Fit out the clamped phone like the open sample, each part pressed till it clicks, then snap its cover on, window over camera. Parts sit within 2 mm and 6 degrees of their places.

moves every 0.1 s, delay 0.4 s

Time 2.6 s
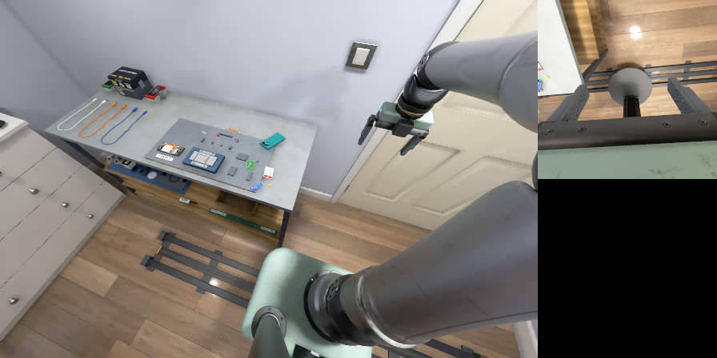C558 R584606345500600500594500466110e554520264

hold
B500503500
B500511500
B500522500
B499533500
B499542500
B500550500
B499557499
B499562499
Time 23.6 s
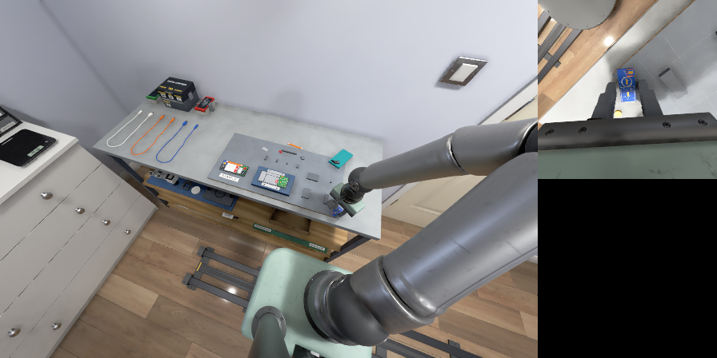C558 R568675322500600500444500583031e587536284

hold
hold
hold
hold
hold
R500495500
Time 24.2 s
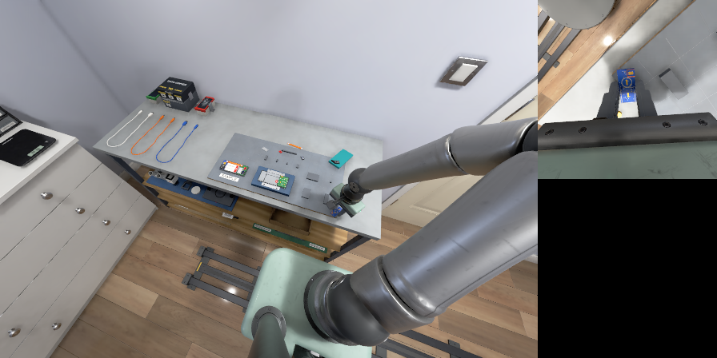C558 R568675322500600500445499583022e586536284

R500489500
R499483500499504500500
R496479502499510500500
R486479507500516500500
R476482513500522500500
R470489516500525500500
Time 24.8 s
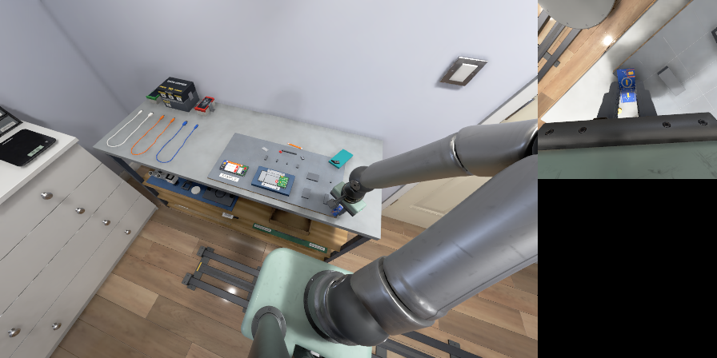C558 R568672322500600500445500584022e586535282

R469496517500527500500
R468499517500528500500
R469500516500529500500
R470500515500530500500
R471500516500530500500
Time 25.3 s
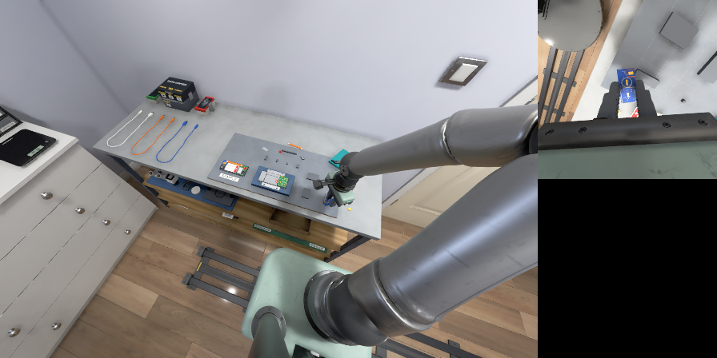C558 R557663328500600500480500598022e577530279

R471500515500530500500
R471500515500530500500
R472500515501530500500
R472500515501530500500
R471500514500531500500
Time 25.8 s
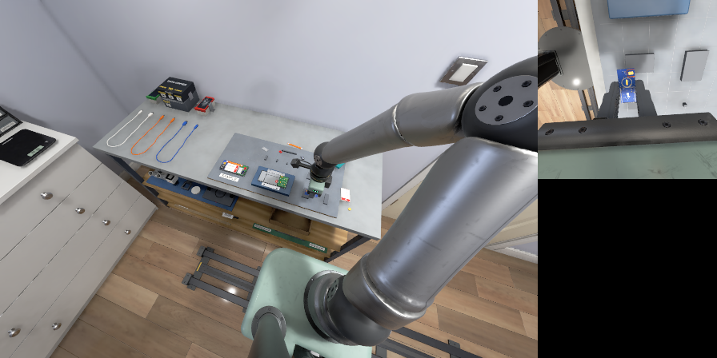C558 R541663337500600500535500594022e565530289

R471500515500531500500
R471500516500530500500
R471500516500529501500
R470501516500529501500
R469500516500529500500
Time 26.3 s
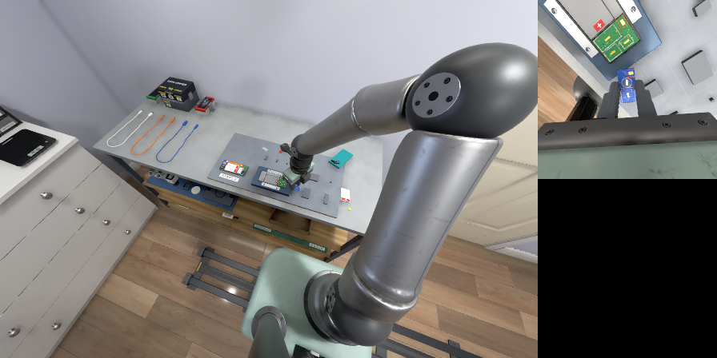C558 R525663345500600500581500558022e553532296

R467500516501528500500
R467500517501527500500
R469503516500524500500e480512512
R472505515500521500500
R481508510500515500500
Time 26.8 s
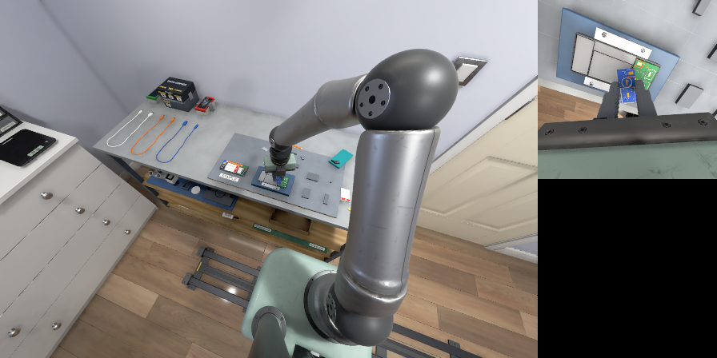C558 R508663354500600500600500507022e540536302

R490509505500509500500
R497506503
hold
hold
hold
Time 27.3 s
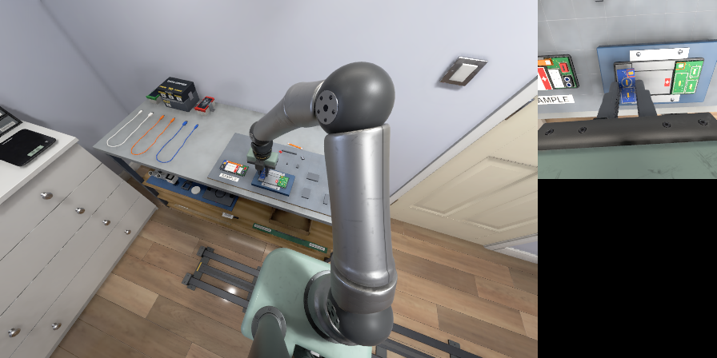C558 R494666361500600500595500469022e529542308

R500502499
R499505499500501500500
R499506499
R500505500
R501504500
R500504500
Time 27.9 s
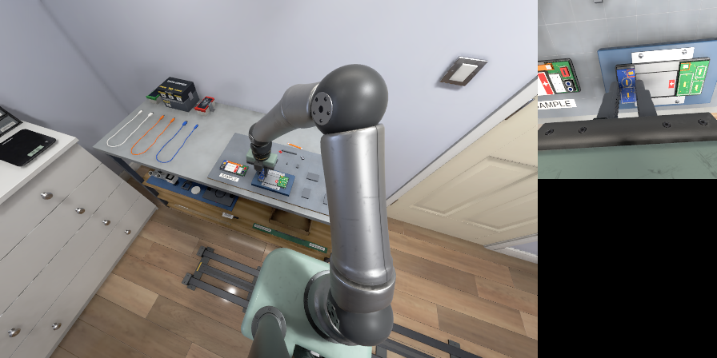C558 R493667361500600500594500467022e528543309

R500505500
R500506500
R501508500
R501510499
R501511499
R501512499
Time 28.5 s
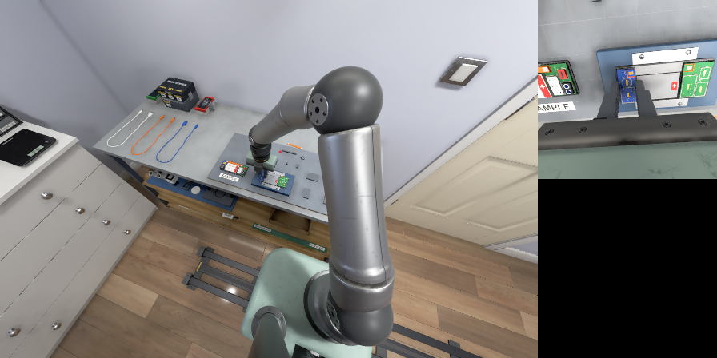C558 R493669361500600500594500466022e527544310

R501513499
hold
hold
R500507500
R500502500500500500510
R500501500500500500505
R500501500
R500500500
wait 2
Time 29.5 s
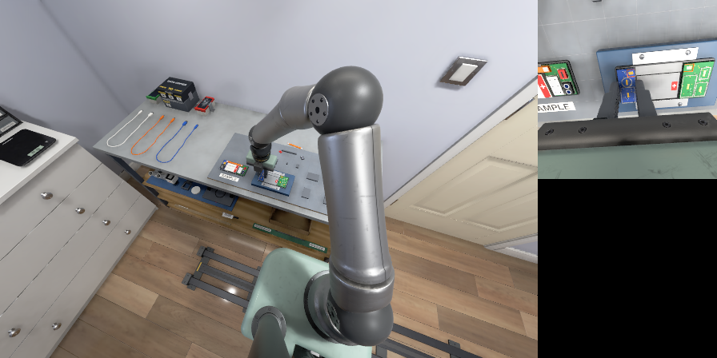C558 R493669361500600500594500467024e527544310

R500496500
R500493500
R500494500
hold
hold
R500501500500500500474
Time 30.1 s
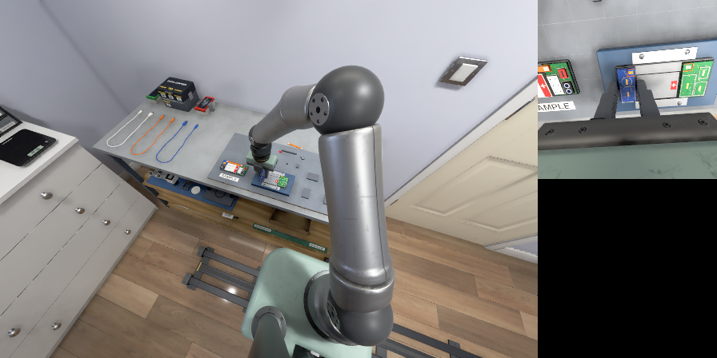C558 R493668361500600500594500467027e527544309

hold
R500500501
hold
hold
hold
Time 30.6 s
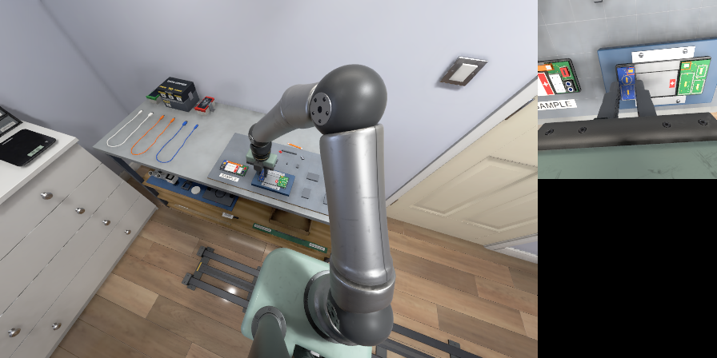C558 R493667361500600500594500467005e528543309

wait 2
R500502500
R501504500
R501505500
R500505500
R500506499
R500507499
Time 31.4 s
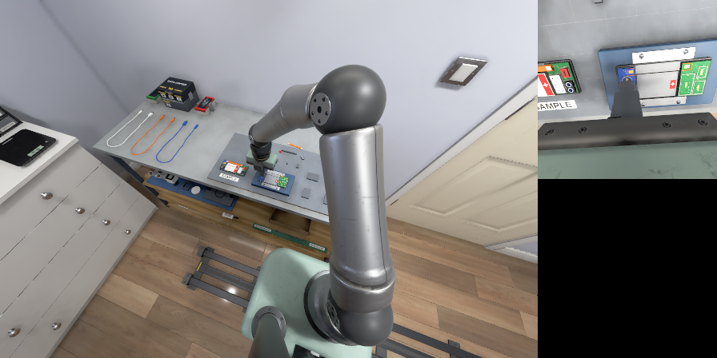C558 R493668361500600500594500467000e528543309

R500509499
R500511499
R500512499
R500513499
R500514499
hold
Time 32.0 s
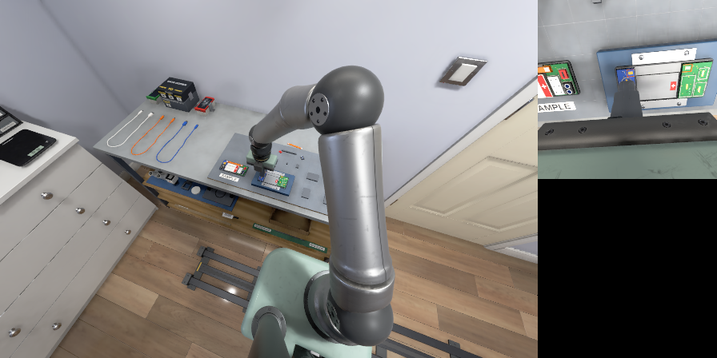C558 R493669361500600501594500467000e527544310

hold
R500507500
R500500500
R500494500
R500490501
R504488508500502500500
R509489517500504500500
R515493528500508500500
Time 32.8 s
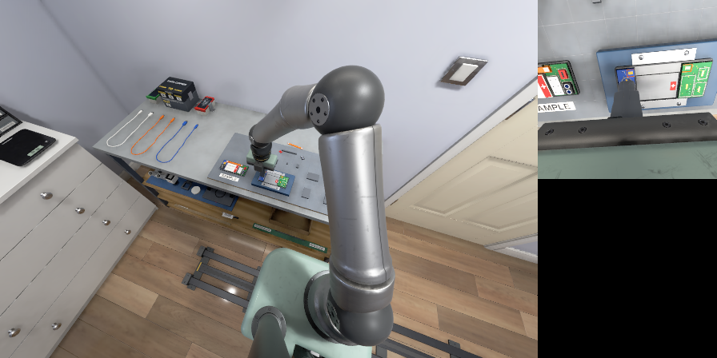C558 R493668361500600500594500467000e527544309

R520497536500512500522
R522500540500515500500
R522500541500516500500
R523500542500516500500
R523502541500515500500
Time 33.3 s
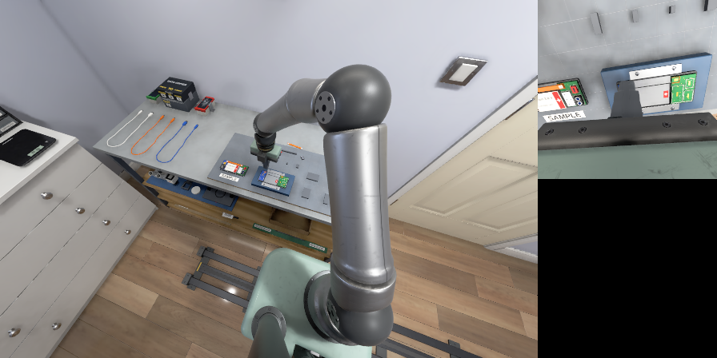C558 R498663370500600500591500458000e530544310

R520507536501513500500
R516512530501511500500
R511514519501508500500
R505514508500504500500
R501508502
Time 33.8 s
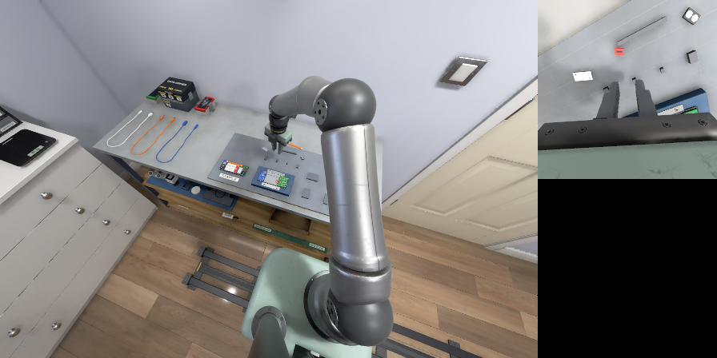C558 R510663393500600499575500434022e533554320

R500503501
hold
hold
R499505500500501500500
R499510500
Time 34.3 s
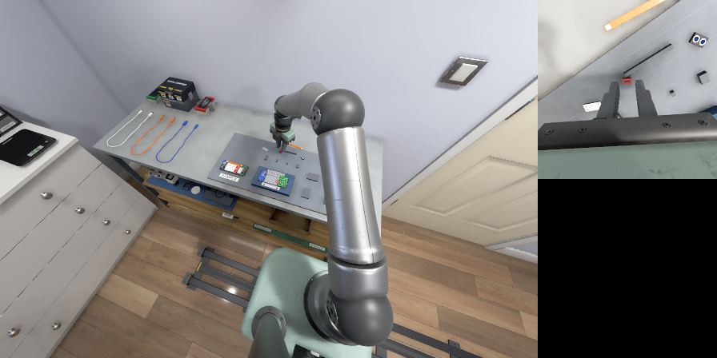C558 R514669400500600500568500426022e534562326

R499512500500501500500
R500510500
R500507500
R500504500
R500502500
hold
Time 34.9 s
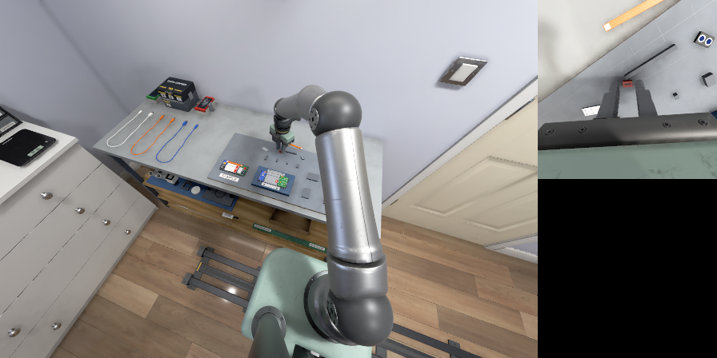C558 R514673400500600500567500426022e533564327

R500500500500500500478
hold
hold
hold
hold
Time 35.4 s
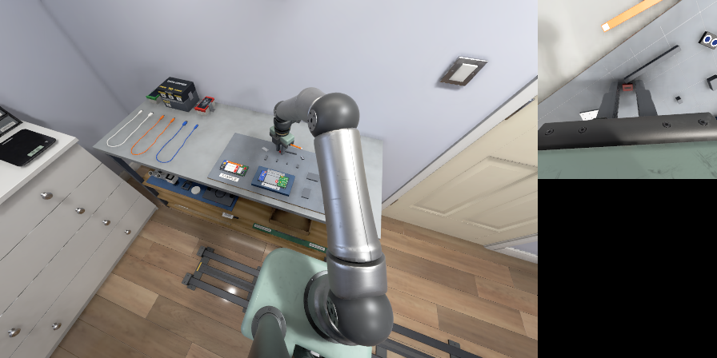C558 R514675400500600500567500426022e533565328

hold
R500495500e504497498
R500490500500499500500
R501485499500495500500
R500482498500489500500
R500480491500481500500
R501481483500474500500
